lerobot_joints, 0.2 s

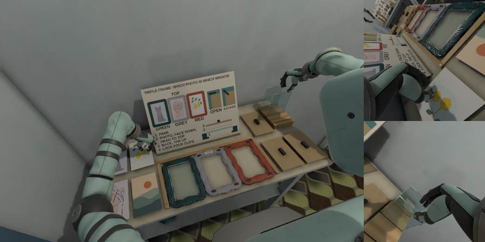R joints 54 80 -40 91 88 -67 46, 584 -410 186, 5 0 -100, 100 0 5, 24, tips 13 21 105, 18 58 105, 3 58 106. L joints 49 45 -25 76 108 -107 -34, 552 273 58, 10 24 -96, -3 97 24, 21, tips 12 -22 104, 18 -56 106, 4 -57 105. Torso joints 250. Base. Camera 82 198 659, 69 -14 -71, -27 -96 -7
{"right_j1.pos": 53.8, "right_j2.pos": 79.6, "right_j3.pos": -40.1, "right_j4.pos": 91.4, "right_j5.pos": 88.4, "right_j6.pos": -67.4, "right_j7.pos": 46.3, "right_grip.pos": 30, "right_thumb_x.pos": 12.9, "right_thumb_y.pos": 21.2, "right_thumb_z.pos": 104.7, "right_index_x.pos": 17.7, "right_index_y.pos": 57.7, "right_index_z.pos": 105.1, "right_middle_x.pos": 3.3, "right_middle_y.pos": 57.8, "right_middle_z.pos": 105.6, "left_j1.pos": 49.1, "left_j2.pos": 44.6, "left_j3.pos": -24.6, "left_j4.pos": 76.4, "left_j5.pos": 107.9, "left_j6.pos": -106.7, "left_j7.pos": -33.8, "left_grip.pos": 26, "left_thumb_x.pos": 12.3, "left_thumb_y.pos": -22.5, "left_thumb_z.pos": 104.3, "left_index_x.pos": 17.7, "left_index_y.pos": -55.9, "left_index_z.pos": 105.7, "left_middle_x.pos": 3.6, "left_middle_y.pos": -56.6, "left_middle_z.pos": 104.9, "t1.pos": 249.8, "forward.pos": 0.0, "left.pos": 0.0, "turn_left.pos": 0.0}

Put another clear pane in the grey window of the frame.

{"right_j1.pos": 53.6, "right_j2.pos": 79.5, "right_j3.pos": -40.7, "right_j4.pos": 93.2, "right_j5.pos": 86.0, "right_j6.pos": -67.7, "right_j7.pos": 49.8, "right_grip.pos": 30, "right_thumb_x.pos": 13.0, "right_thumb_y.pos": 21.2, "right_thumb_z.pos": 104.8, "right_index_x.pos": 17.7, "right_index_y.pos": 57.8, "right_index_z.pos": 105.1, "right_middle_x.pos": 4.1, "right_middle_y.pos": 57.4, "right_middle_z.pos": 105.1, "left_j1.pos": 49.1, "left_j2.pos": 44.6, "left_j3.pos": -24.6, "left_j4.pos": 76.4, "left_j5.pos": 107.9, "left_j6.pos": -106.7, "left_j7.pos": -33.9, "left_grip.pos": 27, "left_thumb_x.pos": 12.3, "left_thumb_y.pos": -22.5, "left_thumb_z.pos": 104.6, "left_index_x.pos": 17.7, "left_index_y.pos": -56.1, "left_index_z.pos": 105.7, "left_middle_x.pos": 3.6, "left_middle_y.pos": -56.8, "left_middle_z.pos": 105.0, "t1.pos": 249.8, "forward.pos": 0.1, "left.pos": 0.2, "turn_left.pos": 0.0}
